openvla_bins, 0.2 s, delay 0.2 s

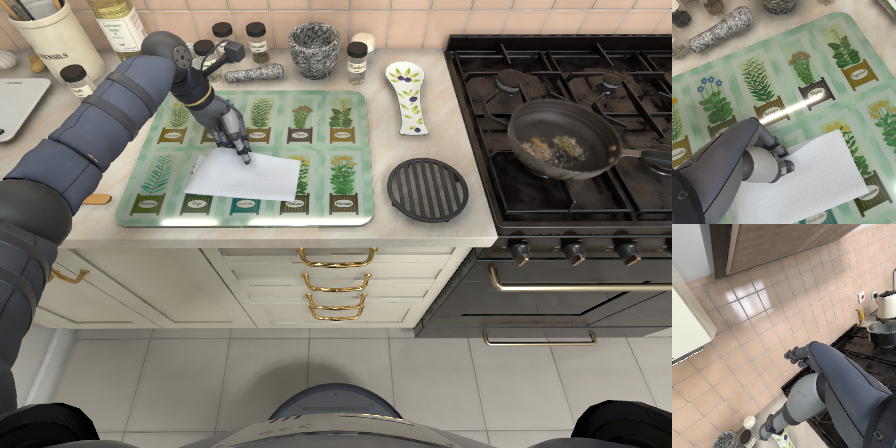R 255 -347 336, -45 -43 79, 81 -56 15, 96, tips 15 -12 123, 21 106 124, 4 106 125, -13 107 122, -28 104 102. L -185 -140 699, 34 87 36, -1 39 -92, 0, tips 15 -40 125, 17 -53 126, 6 -43 71, -10 -41 63, -21 -40 57. Camera 547, 0 -53 -85

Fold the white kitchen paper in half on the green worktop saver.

128 128 128 128 128 128 255 128 128 128 128 128 128 128 128 128 128 128 128 128 128 128 128 128 128 128 128 128 1 128 129 128 128 128 128 128 128 128 128 128 128 128 128 128
